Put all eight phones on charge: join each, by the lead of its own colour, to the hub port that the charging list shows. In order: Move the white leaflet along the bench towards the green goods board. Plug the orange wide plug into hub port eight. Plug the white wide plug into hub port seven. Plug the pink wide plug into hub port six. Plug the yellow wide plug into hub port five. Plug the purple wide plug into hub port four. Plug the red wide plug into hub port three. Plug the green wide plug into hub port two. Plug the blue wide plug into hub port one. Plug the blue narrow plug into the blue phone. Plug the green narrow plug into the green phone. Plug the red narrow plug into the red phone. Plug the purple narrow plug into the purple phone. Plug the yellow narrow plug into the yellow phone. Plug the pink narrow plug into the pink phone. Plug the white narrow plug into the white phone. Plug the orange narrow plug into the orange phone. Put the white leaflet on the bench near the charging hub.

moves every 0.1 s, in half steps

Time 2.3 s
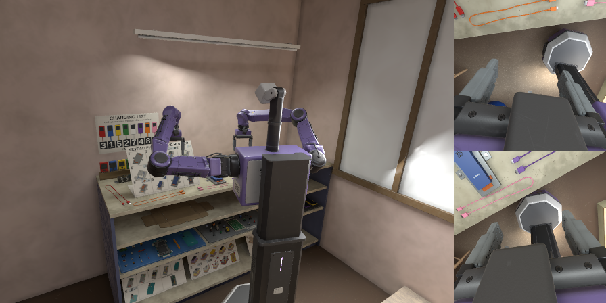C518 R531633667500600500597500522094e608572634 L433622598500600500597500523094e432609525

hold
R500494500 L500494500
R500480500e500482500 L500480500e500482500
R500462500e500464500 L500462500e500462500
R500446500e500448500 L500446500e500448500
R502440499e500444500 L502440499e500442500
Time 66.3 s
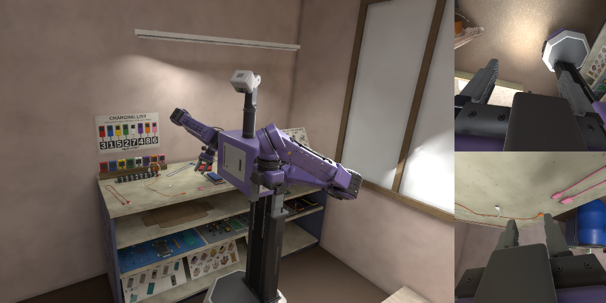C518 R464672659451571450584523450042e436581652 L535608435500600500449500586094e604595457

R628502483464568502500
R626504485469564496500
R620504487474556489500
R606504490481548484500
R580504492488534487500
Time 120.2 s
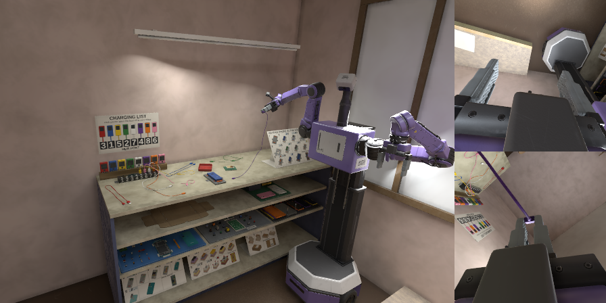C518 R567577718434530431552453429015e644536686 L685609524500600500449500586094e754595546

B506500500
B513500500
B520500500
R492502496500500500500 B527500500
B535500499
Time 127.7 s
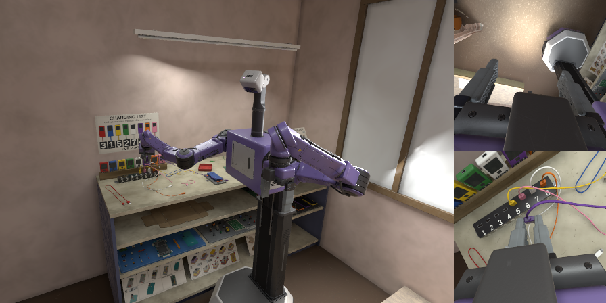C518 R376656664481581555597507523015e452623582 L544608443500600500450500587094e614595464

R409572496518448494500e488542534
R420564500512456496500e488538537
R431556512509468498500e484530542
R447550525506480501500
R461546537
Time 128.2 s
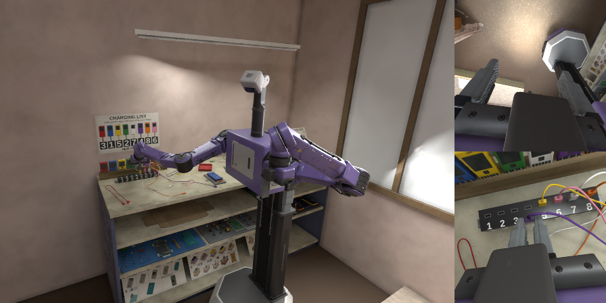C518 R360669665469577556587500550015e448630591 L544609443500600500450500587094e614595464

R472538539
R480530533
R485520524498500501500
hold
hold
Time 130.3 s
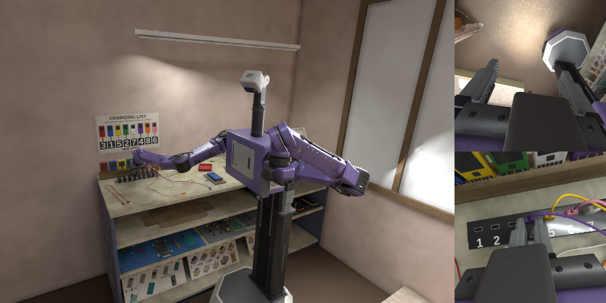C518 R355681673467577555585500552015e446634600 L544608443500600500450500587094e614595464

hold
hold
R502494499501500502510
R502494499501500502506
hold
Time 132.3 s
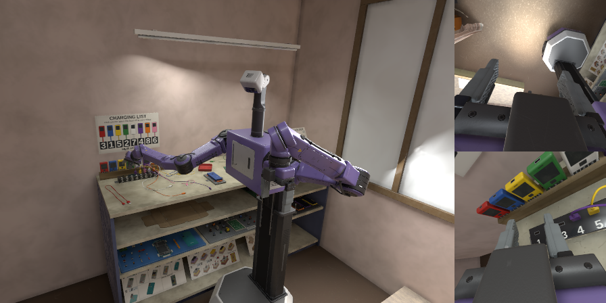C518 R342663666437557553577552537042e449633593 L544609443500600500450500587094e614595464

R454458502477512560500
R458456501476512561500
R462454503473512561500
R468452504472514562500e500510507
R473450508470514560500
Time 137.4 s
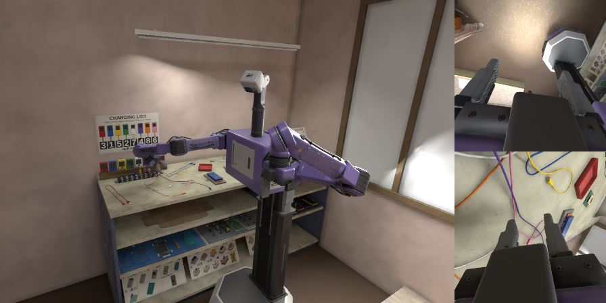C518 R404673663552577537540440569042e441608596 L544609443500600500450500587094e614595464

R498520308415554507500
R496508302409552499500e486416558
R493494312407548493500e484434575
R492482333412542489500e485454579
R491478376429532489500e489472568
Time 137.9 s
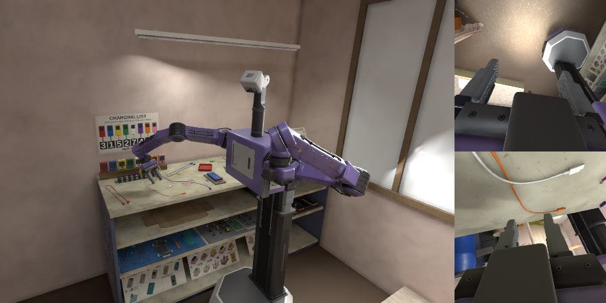C518 R403675623553577465568487572042e438592607 L544609443500600500450500587094e614595464

R493480415451522492500e490486550
R496488455472512496500
hold
hold
hold
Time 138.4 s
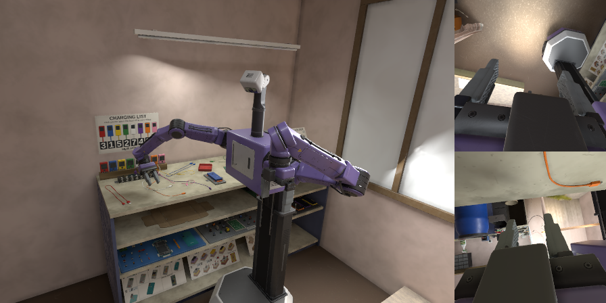C518 R402673612551565443574500567042e437590614 L544609443500600500450500587094e614595464

hold
hold
B501500500
B508500501
B522500502
B538500503
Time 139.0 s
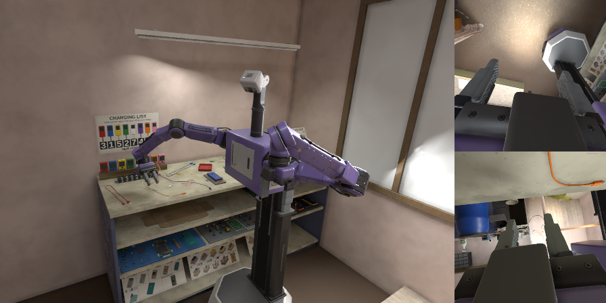C518 R400672610551565443574501567042e434590612 L543608442500600500450500586094e611595462

B551500504
B559500505
B561500506
B557500505
B547500505
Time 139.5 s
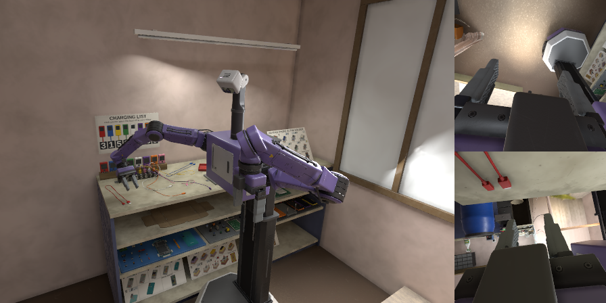C518 R374673593552564444573500568042e409590596 L519609427501600500448500586094e589595449

R505498504500500500500 B534500503
B518500502
R505496504
hold
hold
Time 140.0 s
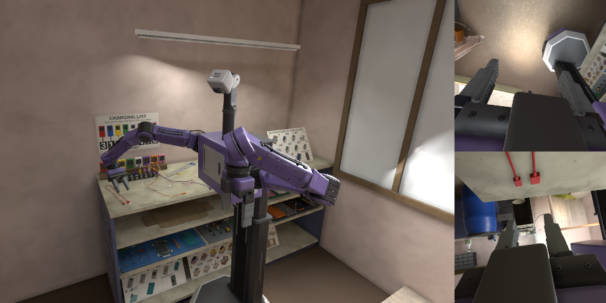C518 R367673587553564445572500569042e401590590 L513609422500600500448500585094e582595445

hold
hold
hold
hold
hold
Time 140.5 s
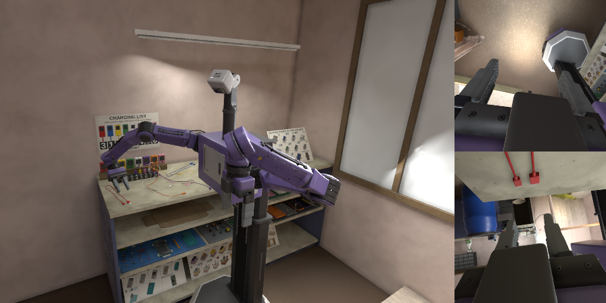C518 R367673588553564445573500569042e401590591 L513609422500600500448500585094e582595445

hold
hold
R500522510500502500480
R504544519
R513566520500504500500
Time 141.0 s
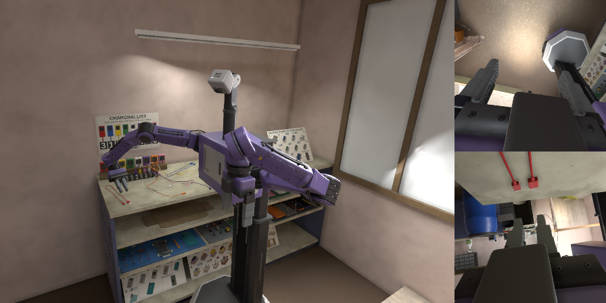C518 R367674588552564444573500568022e401592592 L513609422500600500448500585094e582595445

R518572511
R520568500e497540492
R516554495e498538487
R509538496
R503524498
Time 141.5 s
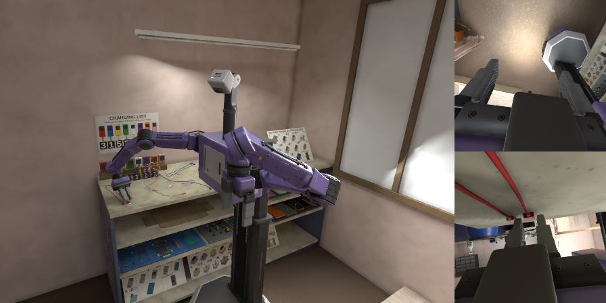C518 R371689590552564444574500567022e400600591 L513609422500600500448500585094e582595445

hold
hold
R500506500
R500506500500500500478
hold
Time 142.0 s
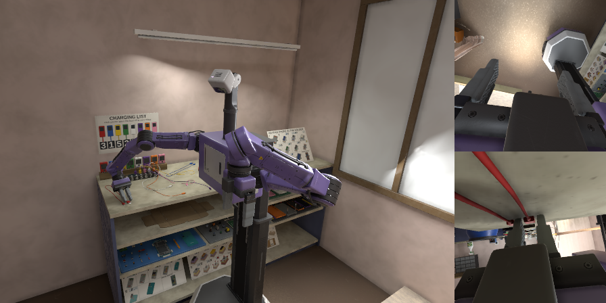C518 R371690590552564443574500567022e400601591 L513609422500600500448500585094e582595445

hold
hold
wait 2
R500490500
R500474500
R498450501
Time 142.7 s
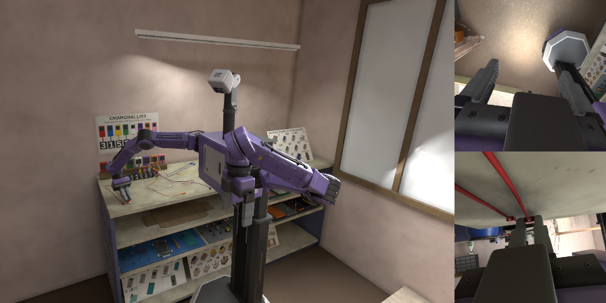C518 R371689590551564443574500567015e400600591 L513609422500600500448500585094e582595445

R501434504503500500500
R501432514510500507500e515442476
R500432530521502511500e523438460
R495412554534502519500e538426438
R491382574545502526500e551414431
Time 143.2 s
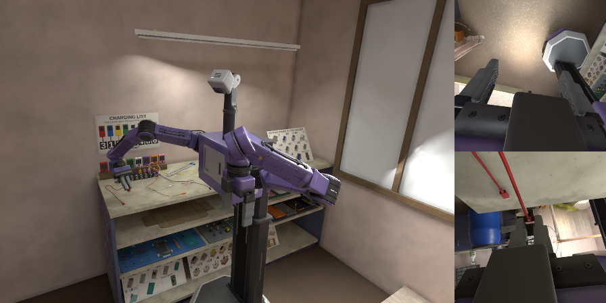C518 R370674594546573450575498566015e404587585 L513608422500600500448500585094e582595445

R486352594554502535500e563410427
R483342603558502537500e565424433
R478368610559504538500e553460437
R473412613559504538500e535496443
R467454618559506541500e517530447
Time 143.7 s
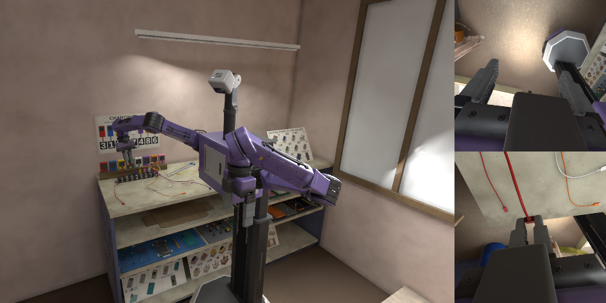C518 R366644619518598489579492561015e416573570 L513609422500600500448500585094e582595445

R463482621557506542500e509550448
R462516619558506544500e498576451
R465552617557504545500e491594459
R465596612558504547500e489618463
R465626609555504546500e491640469
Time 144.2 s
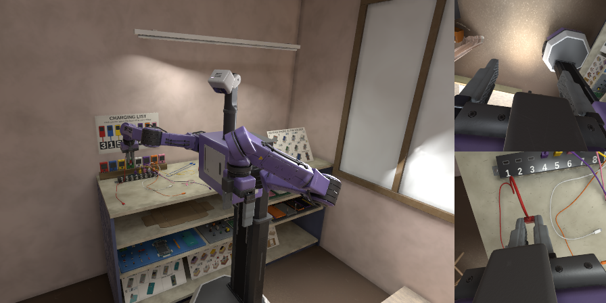C518 R358653644486595529584495555015e415589561 L513609422500600500448500585094e582595445

R469624601553504543500
R476600591545504539500
R478568577533502530500
R480548566523502520500
R474540555e481552534
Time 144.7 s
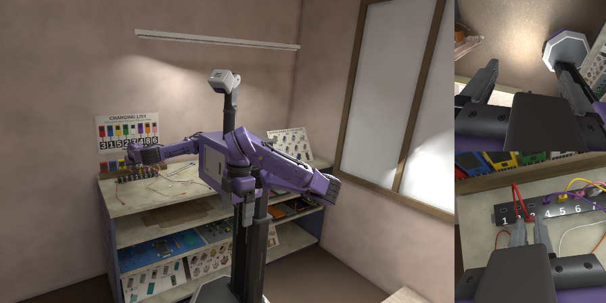C518 R352671661467578554585500552015e413611561 L513609422500600500448500585094e582595445

R473542548506500505500e479542539
R476538538e479530539
R483530530e485518529
R490516517e490512520
hold
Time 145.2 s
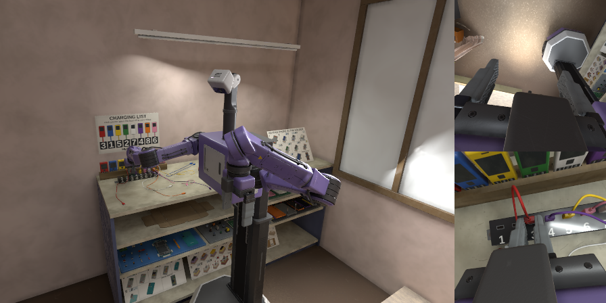C518 R348677669466576555585501552015e409618568 L513608422500600500448500585094e582595445

R500502500
hold
hold
hold
hold
R501504502
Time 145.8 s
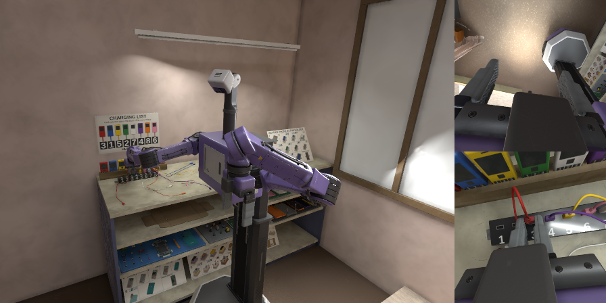C518 R348677668466576555585501552015e409618568 L513608422500600500448500585094e582595445

R500510503
R500510503
R500508503
R500506500
R500508500497502500500
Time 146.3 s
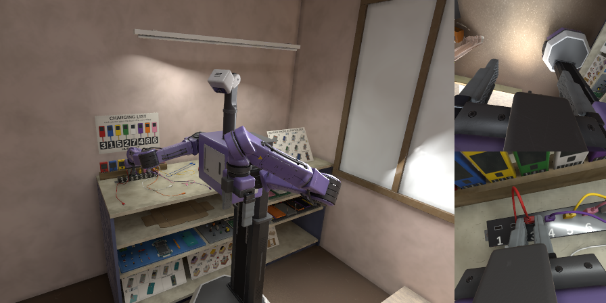C518 R348679669466576555585501552015e409619569 L513608422500600500448500585094e582595445

R500514500
R500520503
R500526503499500498500
R498528501
R498526501
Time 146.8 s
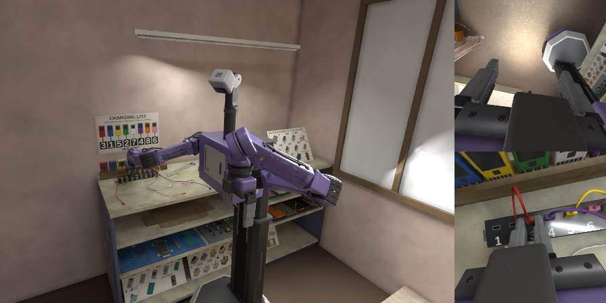C518 R348681669466576555586501551015e409619569 L513609422500600500448500585094e582595445

hold
R500506500
R500498500499498498500
R502496499
R502496499500500500500
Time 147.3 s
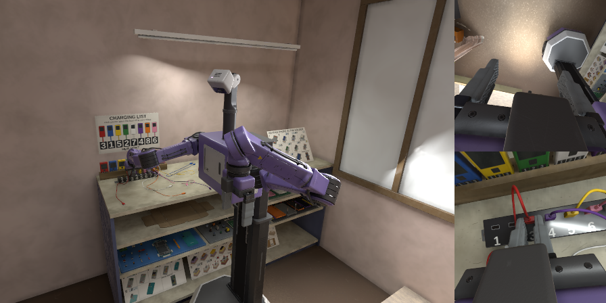C518 R348682669466577555586501552015e409619569 L513609422500600500448500585094e582595445

hold
hold
hold
R502496499500500500510
R502496499500500500506
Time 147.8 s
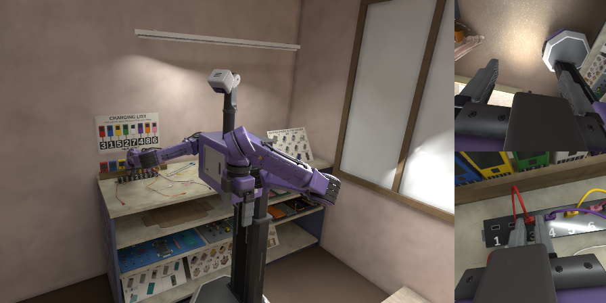C518 R348681669466577555586501551016e409619569 L513608422500600500448500585094e582595445

Re502506499
hold
R500500500
R502490493
R511476484
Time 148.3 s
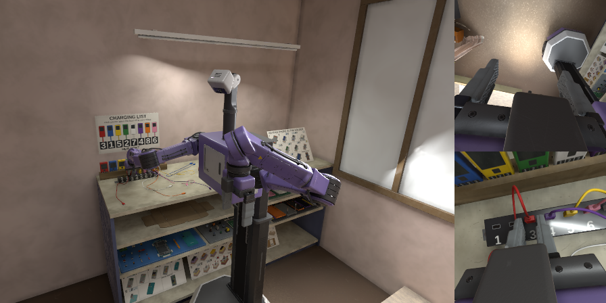C518 R348680668466577555586501551021e409619569 L513608422500600500448500585094e582595445

R518456474
R523446467500502503500
R522446476493508510500e514466472
R521454491486514518500
R520458513475524529500
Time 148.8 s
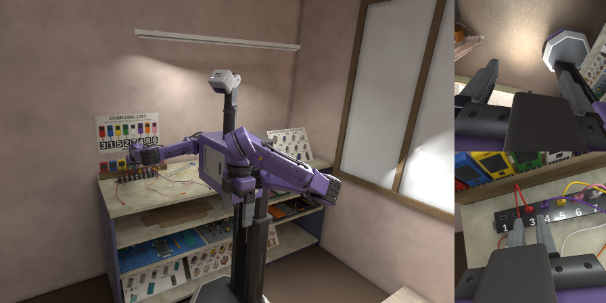C518 R353669663463577553588510547021e412612562 L513609422500600500448500585094e582595445

R519456528465534539521
R521446537455542547500e474410542
R522436539452544549500e477400553
R525434539448546547500e482394562
R525440539445546547500e487392572
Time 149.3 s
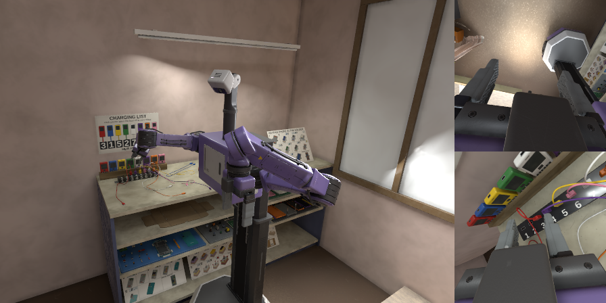C518 R358657671451578540586550508042e408593571 L513609422500600500448500585094e582595445

R527454539443546543500e493398583
R527468539440546540500e499404591
R529476538438544537500e505412599
R528480537437544536500
R531486534435544534500
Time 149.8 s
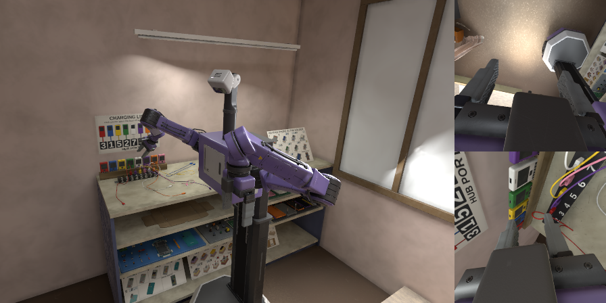C518 R363650679440576524564564459042e408572590 L513608422500600500448500585094e582595445

R532494536435544530500
R535506536432542526500e528450617
R534518535431542525500e531468620
R535528533429540522500e533480623
R538532534429540519500e537490622
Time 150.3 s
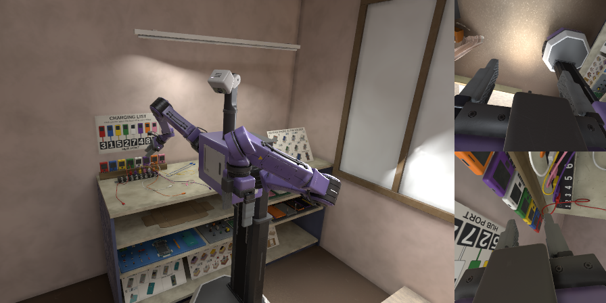C518 R371653687429570506528536411042e414562616 L513609422500600500448500585094e582595445

R537526532432536516500e538498609
R535518529440532513500
R526508521453522508500
R517500512469514506500
R509498506484508502500
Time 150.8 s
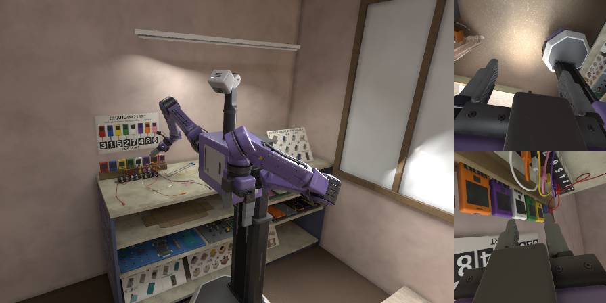C518 R377656692424564495509502400042e422562635 L513608422500600500448500585094e582595445

hold
hold
hold
hold
B496500500
B489500500
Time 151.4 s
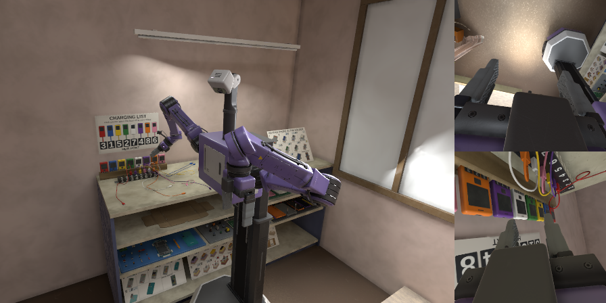C518 R378656692423564494507500400042e423562636 L513609422500600500448500585094e582595445

B479500500
B471500500
B463500499
B455500499
B448500499
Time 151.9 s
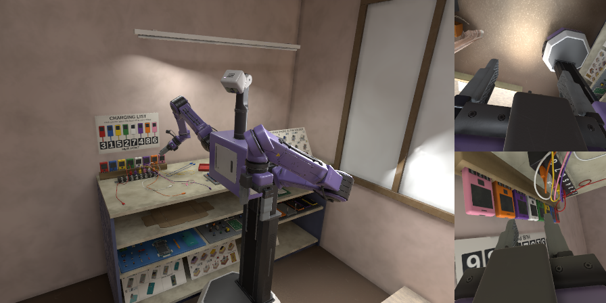C518 R393656702424564494507500400042e436561644 L528609432500600500448500585094e595595453

B442500500
B437500500
B432500500
B428500499
B425500499
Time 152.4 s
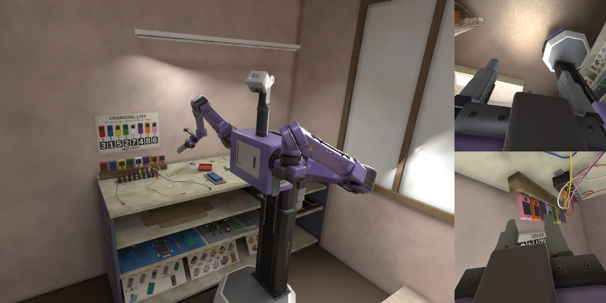C518 R422656719423564494507500400042e464561661 L557609449500600500448500585094e623595470

B424500500
B424500500
B424500500
B425500500
B428500500
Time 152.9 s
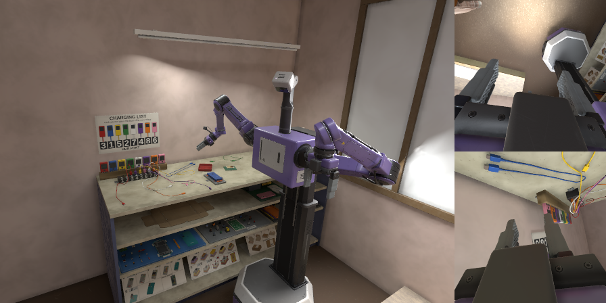C518 R455656739423564494507500400042e496562681 L590608469500600500448500585094e656595490

B432500500
B436500500
B442500500
B448500500
B455500500
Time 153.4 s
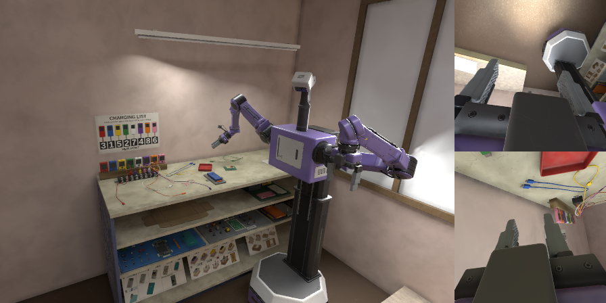C518 R479655754423564494507500400042e523561697 L614608484500600500448500585094e683595506

B462500500
B470500500
B479500500
B488500500
hold
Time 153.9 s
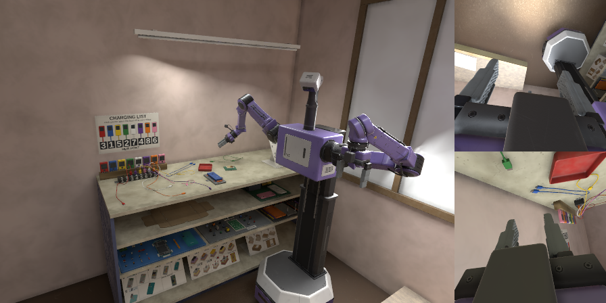C518 R491655762423564494507499400042e535562704 L626608491500600500448500585094e694595513

hold
hold
hold
hold
hold
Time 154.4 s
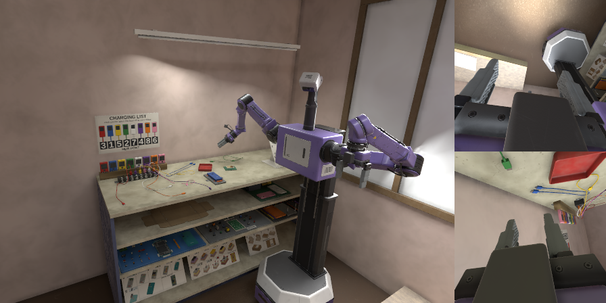C518 R491656761423564494507500400042e535562704 L625608491500600500448500585094e695595513

hold
hold
R495508504
R492518509
R482536519
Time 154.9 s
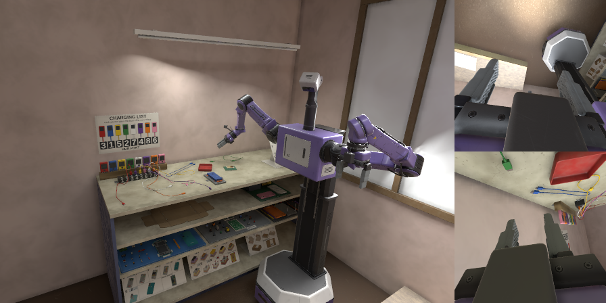C518 R490657762423564494507500400042e535562705 L625609491500600500448500585094e695595513

R475554527
R468568534
R468574537502500499500
R471570532e489562538
R478562524
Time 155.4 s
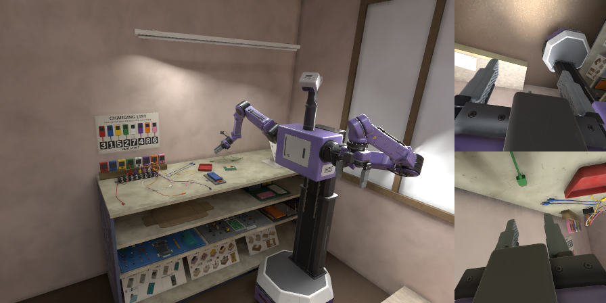C518 R483672769424564494508500400042e533574715 L625608491500600500448500585094e695595513

R488554514
R496550505
R500542500
R500532500
R500518500
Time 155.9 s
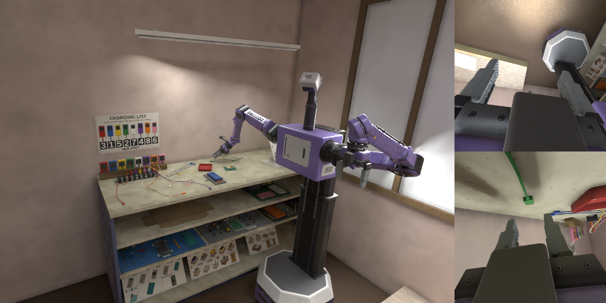C518 R482681770424564494507500400042e533581719 L625608491500600500448500585094e695595513

hold
hold
hold
R490512497500498500483
R482526496500496500500
R478538494499494498500
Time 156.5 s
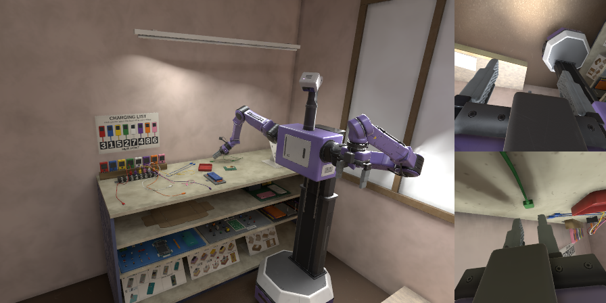C518 R481684769424564494508500400025e533584721 L626609491500600500448500585094e695595513

R482540496
R489534498
R497524500
R500512500
hold
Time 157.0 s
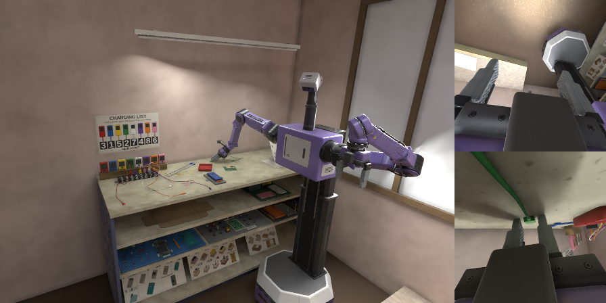C518 R478690769424565492510500401025e534589723 L626609491500600500448500585094e695595513

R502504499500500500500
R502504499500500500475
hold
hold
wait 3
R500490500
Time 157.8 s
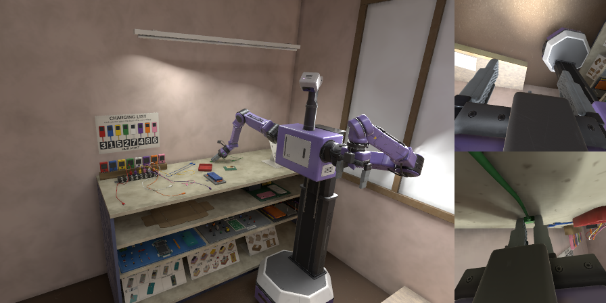C518 R478690769424564492510500401015e534589723 L626609491500600500448500585094e695595513

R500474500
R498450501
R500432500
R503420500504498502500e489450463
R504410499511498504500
